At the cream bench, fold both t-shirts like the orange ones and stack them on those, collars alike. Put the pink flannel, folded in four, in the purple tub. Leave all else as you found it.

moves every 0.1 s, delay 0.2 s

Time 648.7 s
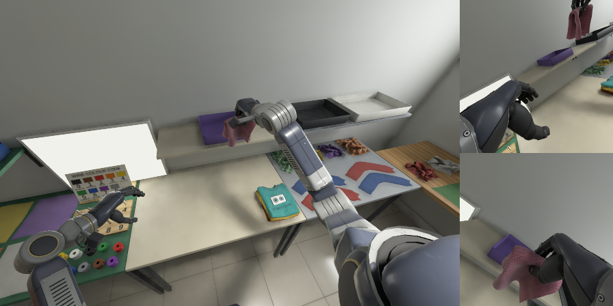C542 R509582389483587547471450581007t516535624i520557626m504557624r488552621l472553609e572605307 L419629326533586539495543410068t515494625i521412626m504412625r487412622l473411609e440635228 E485542

B538496500
B530496499
B520497499
B510499500
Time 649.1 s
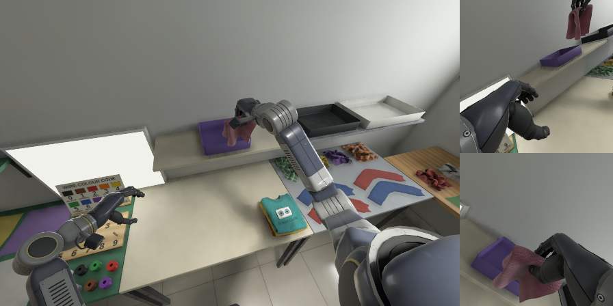C542 R510582387483587547471450582007t516535624i520557626m504557624r488552621l472553609e573604306 L420630325533586538495542410068t515494625i521412626m504412625r487412622l473411609e441635227 E485542

hold
hold
hold
hold
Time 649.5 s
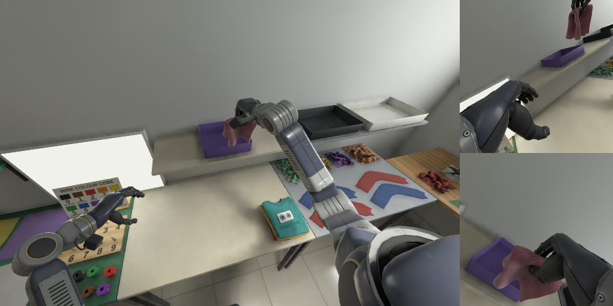C542 R510582387483587547471450582007t516535624i520557626m504557624r488552621l472553609e572605308 L420629325533586538495542410068t515494625i521412626m504412625r487412622l473411609e441635229 E485542

hold
hold
hold
hold
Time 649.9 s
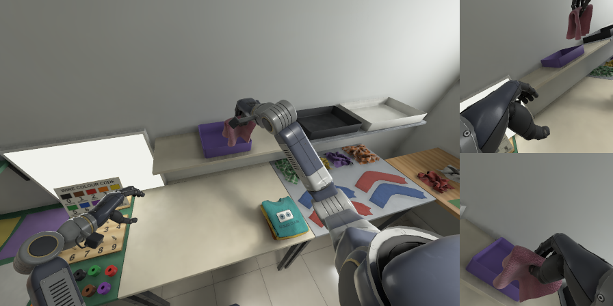C542 R509582388483587547471450582007t516535624i520557626m504557624r488552621l472553609e572605309 L420629326533586539495542410068t515494625i521412626m504412625r487412622l473411609e440635231 E485542

hold
hold
hold
L500500500
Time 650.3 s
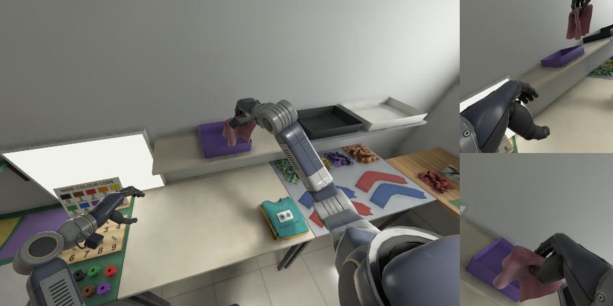C542 R509582388483586547471450581007t516535624i520557626m504557624r488552621l472553609e572605309 L420629326533586539495543410068t515494625i521412626m504412625r487412622l473411609e440635231 E485542

hold
hold
hold
hold
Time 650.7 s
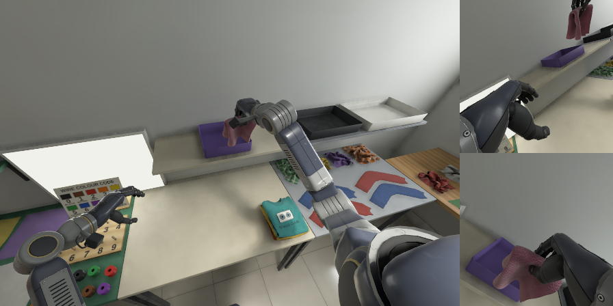C542 R509582388483587547471450582007t516535624i520557626m504557624r488552621l472553609e572605309 L420629326533586539495542410068t515494625i521412626m504412625r487412622l473411609e440635230 E485542

hold
hold
hold
R497500503
R495499508501500500500
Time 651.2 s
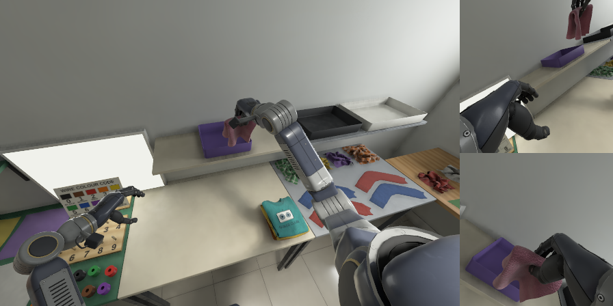C542 R509582388483587547471450581007t516535624i520557626m504557624r488552621l472553609e572605309 L420629326533586539495543410068t515494625i521412626m504412625r487412622l473411609e440635231 E485542

R493499512502501501500
R490500516502501501500
R488500520502501501500
R487500523503501501500
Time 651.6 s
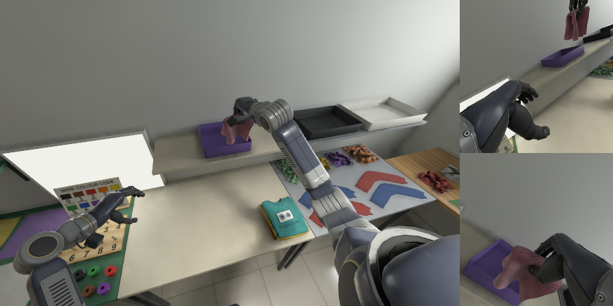C542 R508582392483586548472449581007t516535624i520557626m504557624r488552621l472553609e570604310 L420629326533586539495542410068t515494625i521412626m504412625r487412622l473411609e440635231 E485542

R487501525503501501500
R487501525504501501500
R487501523504501501500
R488502523504501501500e490492508
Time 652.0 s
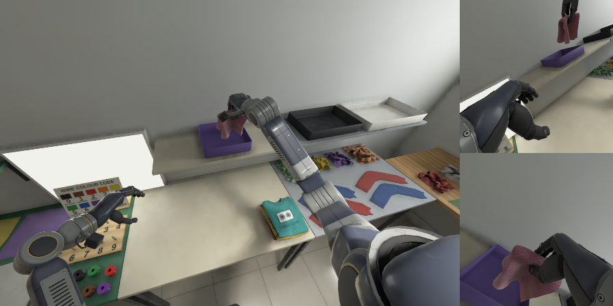C542 R502583402483584551473446580007t515535624i520557626m504557624r488552621l472553609e566601314 L420629326533586539495543410068t515494625i521412626m504412625r487412622l473411609e440635230 E485542

R490503523504501501500
R490504523503501502500
R490507523503501502500
R490511522504501501500
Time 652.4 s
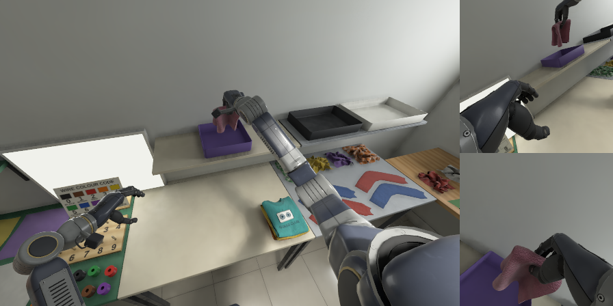C542 R497584414482581556475441577007t515535624i520557626m504558625r488552622l472553609e561598317 L420629326533586539495542410068t515494625i521412626m504412625r487412622l473411609e440635230 E485542

R490514521504500501500
R491515521504500501500
R493514519504501501500
R495513515504501501500
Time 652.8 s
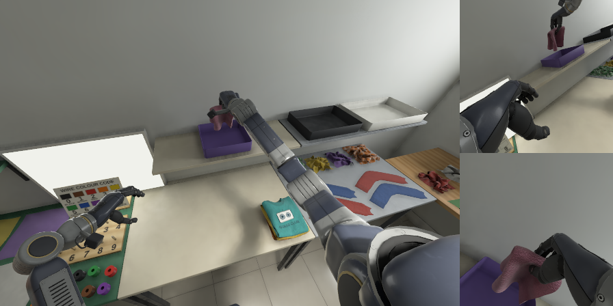C542 R492588424481578560477437574007t515535624i520557626m504558625r488552622l472553609e555596319 L420629326533586539495543410068t515494625i521412626m504412625r487412622l473411609e440635230 E485542

R496510510
R498507507502500501500
R499502503
hold
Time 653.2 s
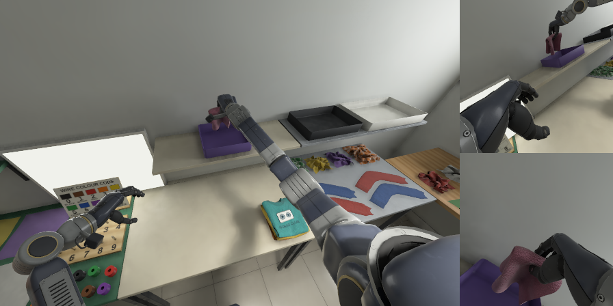C542 R489595432481575563478434572007t515535624i520558626m504558625r488552622l472553609e550596320 L420629326533586539495542410068t515494625i521412626m504412625r487412622l473411609e440635230 E485542

hold
hold
hold
hold
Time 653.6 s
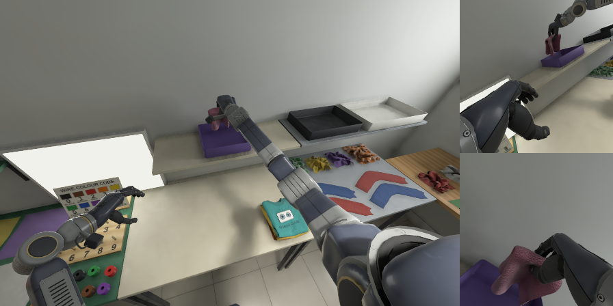C542 R489595433480574564478433571007t515535624i520558626m504558625r488552622l472553609e549596320 L420629326533586539495543410068t515494625i521412626m504412625r487412622l473411609e440635230 E485542

R501499498
hold
hold
R501499498
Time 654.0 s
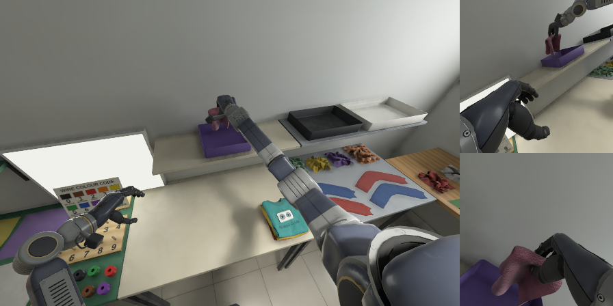C542 R489595433480574564478433571007t515535624i520558626m504558625r488552622l472553609e549596320 L420629326533586539495542410068t515494625i521412626m504412625r487412622l473411609e440635230 E485542

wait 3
R500501499
R500503500
R500507501
R500509502
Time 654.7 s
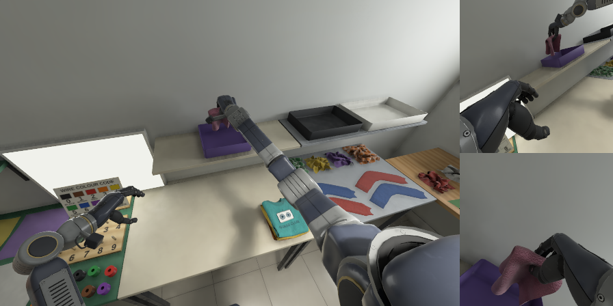C542 R489596433480574564478433571007t515535624i520558626m504558625r488552622l472553609e549596320 L420629326533586539495543410068t515494625i521412626m504412625r487412622l473411609e440635230 E485542

R500511502501500500500
R500513501
R500514500501500501500
R501514498501500501500
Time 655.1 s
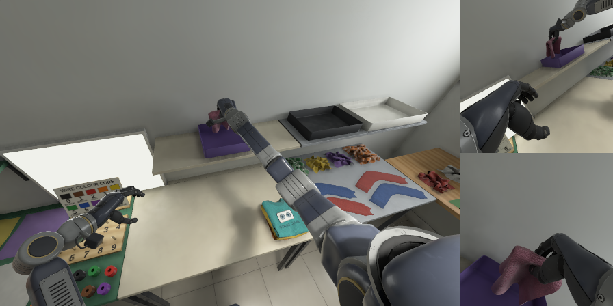C542 R489601435480574565478432570007t515535624i520558626m504558625r488552622l472553609e548597319 L420629326533586539495542410068t515494625i521412626m504412625r487412622l473411609e440635230 E485542

R501514497502500500500
R501514496502500500500
R502514494
R502512493
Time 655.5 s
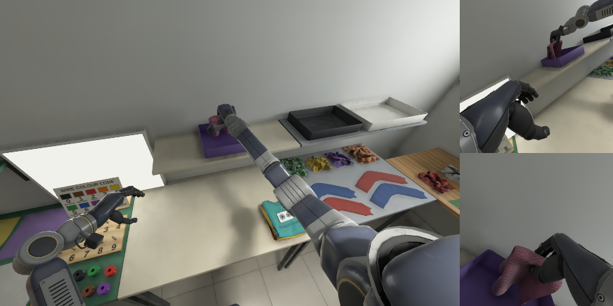C542 R489607435480572566479431569007t515536624i520558626m504558625r488552622l472553609e546600317 L420629326533586539495543410068t515494625i521412626m504412625r487412622l473411609e440635230 E485542

R503511492499501500500
R503510489498500499500e506504497
R503509488496500499500
R504509488495500499500
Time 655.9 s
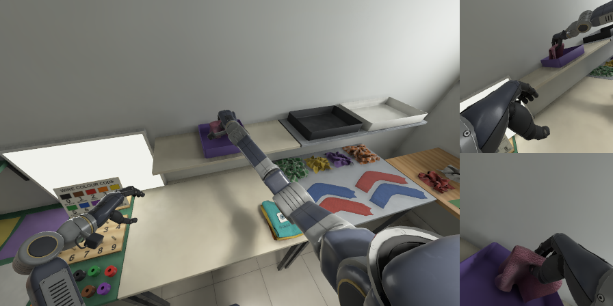C542 R489613432480573566479432570007t515536624i520558626m504558625r488552622l472553609e546604314 L420629326533586539495542410068t515494625i521412626m504412625r487412622l473411609e440635230 E485542

R504510489494500498500
R503508489492500497500
R502506490491500497500
R502505492491500497500
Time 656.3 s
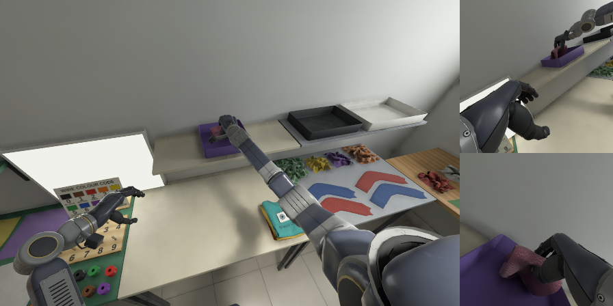C542 R491618427482578559477438575007t515535624i520558626m504558625r488552622l472553609e550606313 L420630326533586539495543410068t515494625i521412626m504412625r487412622l473411609e440635230 E485542

R502504493493500498500
R502502494494500499500
hold
hold
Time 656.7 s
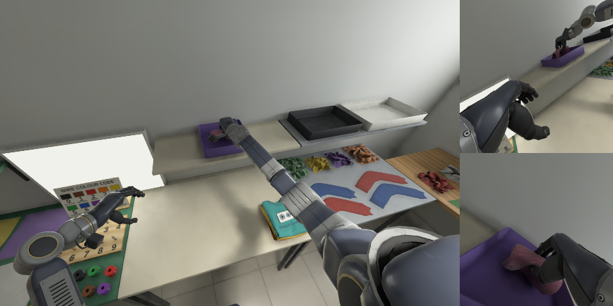C542 R491621424485585550475448582007t515535624i520557626m504558624r488552622l472553609e552604314 L420630326533586539495542410068t515494625i521412626m504412625r487412622l473411609e441635230 E485542

R500500499
hold
hold
R501499498499500499500
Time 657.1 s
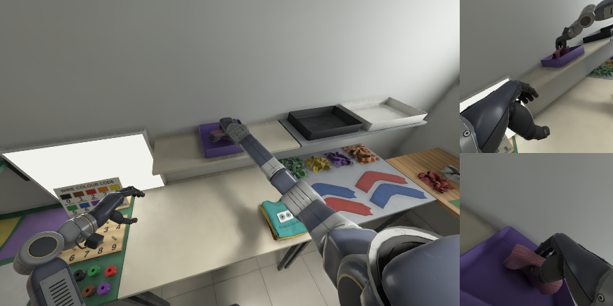C542 R492621424485586548475450583007t515535624i520557626m504558624r488552622l472553609e552604315 L420630326533586539495543410068t515494625i521412626m504412625r487412622l473411609e440635230 E485542

R501500497498500499500
R501502495497500499500
R502503494496500499500
R502504494495500498500
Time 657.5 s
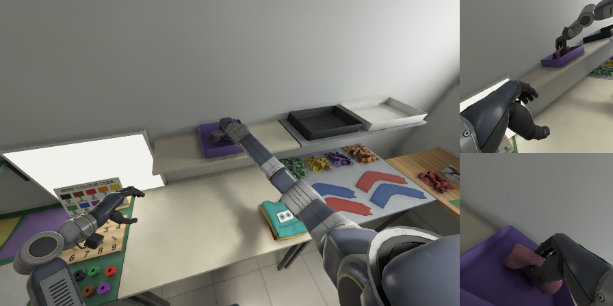C542 R492621423486588546475452584007t515535624i520557626m504558624r488552622l472553609e552603315 L420630326533586539495543410068t515494625i521412626m504412625r487412622l473411609e440635230 E485542

R502504494494500498500
R501505493494500499500
R501505493495500499500
R502505494496500499500
